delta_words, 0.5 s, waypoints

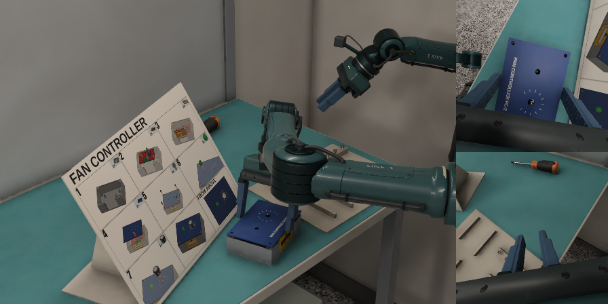R 214 812 1663, -71 71 0, 0 1 100, 24. L 56 877 1272, -15 94 -31, -87 2 49, 99. Base. Camera 1783, -1 49 87, 100 2 0

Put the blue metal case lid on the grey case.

R right 0 L down 5 close 6 B500500500
